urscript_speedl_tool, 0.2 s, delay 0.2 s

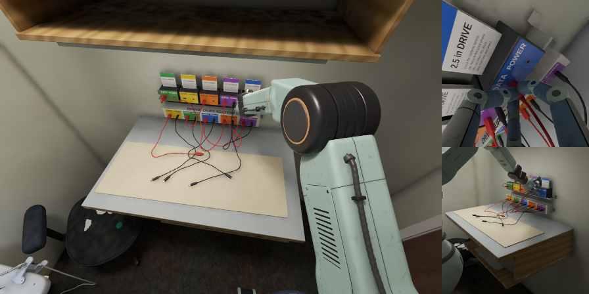R 115 525 696, 9 61 79, -6 79 -60, 4, tips 0 -3 141, 13 4 145, -12 4 144. Base. Head 8 50. Camera 1555, 0 77 64, 100 0 0

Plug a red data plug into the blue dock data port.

speedl(in_tool([0.004, -0.005, 0.006, 0.00, 0.00, 0.00]), a=5)
rq_move(236)
set_thumb([0.000, 0.000, 0.000])
set_index([-0.010, -0.005, -0.018])
set_middle([0.013, -0.009, -0.015])
set_base([0.000, 0.000, 0.00])
set_head([0.00, 0.00])
